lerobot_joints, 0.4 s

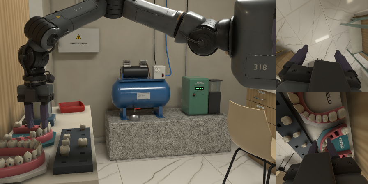R joints -18 115 -15 81 -59 29 67, 353 -692 83, 0 0 -100, 38 -92 0, 34. L joints 158 13 -114 118 -48 55 -158, 321 12 320, 0 0 -100, 0 -100 0, 94. Torso joints 547. Base. Camera 1015 -56 333, -90 -40 -17, -41 91 0
{"right_j1.pos": -17.6, "right_j2.pos": 115.4, "right_j3.pos": -15.4, "right_j4.pos": 81.0, "right_j5.pos": -58.8, "right_j6.pos": 29.2, "right_j7.pos": 67.4, "right_grip.pos": 36, "left_j1.pos": 157.9, "left_j2.pos": 13.1, "left_j3.pos": -114.1, "left_j4.pos": 117.6, "left_j5.pos": -48.2, "left_j6.pos": 54.9, "left_j7.pos": -158.4, "left_grip.pos": 100, "t1.pos": 546.8, "forward.pos": 0.0, "left.pos": 0.0, "turn_left.pos": 0.0}

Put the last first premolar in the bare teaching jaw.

{"right_j1.pos": -16.7, "right_j2.pos": 122.2, "right_j3.pos": -22.7, "right_j4.pos": 89.4, "right_j5.pos": -48.0, "right_j6.pos": 31.3, "right_j7.pos": 26.3, "right_grip.pos": 36, "left_j1.pos": 157.9, "left_j2.pos": 13.1, "left_j3.pos": -114.1, "left_j4.pos": 117.6, "left_j5.pos": -48.2, "left_j6.pos": 54.9, "left_j7.pos": -158.4, "left_grip.pos": 100, "t1.pos": 546.8, "forward.pos": 0.0, "left.pos": 0.0, "turn_left.pos": 0.0}
